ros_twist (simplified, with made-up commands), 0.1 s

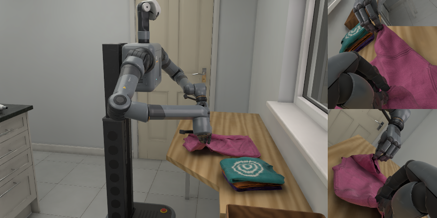R 385 -222 101, 6 40 -92, 12 91 40, 0, tips 16 53 118, 24 57 125, 6 56 125, -13 50 121. L 373 33 106, 0 -4 -100, -31 95 -4, 0, tips 17 -49 119, 25 -61 125, 6 -55 124, -13 -52 121. Base. Camera 377 -1522 614, -14 96 -26, 99 14 0

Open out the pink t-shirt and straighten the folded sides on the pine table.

right_twist: {linear: {x: 0.000, y: 0.000, z: 0.000}, angular: {x: 0.00, y: 0.00, z: 0.00}}
right_gripper: {position: 0.000}
right_thumb: {thumb_x: 0.000, thumb_y: 0.000, thumb_z: 0.000}
right_index: {index_x: 0.000, index_y: 0.000, index_z: 0.000}
right_middle: {middle_x: 0.000, middle_y: 0.000, middle_z: 0.000}
right_ring: {ring_x: 0.000, ring_y: 0.000, ring_z: 0.000}
left_twist: {linear: {x: 0.003, y: 0.049, z: 0.058}, angular: {x: -0.10, y: -0.01, z: -0.14}}
left_gripper: {position: 0.000}
left_thumb: {thumb_x: 0.000, thumb_y: 0.000, thumb_z: 0.000}
left_index: {index_x: 0.000, index_y: 0.000, index_z: 0.000}
left_middle: {middle_x: 0.000, middle_y: 0.000, middle_z: 0.000}
left_ring: {ring_x: 0.000, ring_y: 0.000, ring_z: 0.000}
cmd_vel: {linear: {x: 0.000, y: 0.000}, angular: {z: 0.00}}
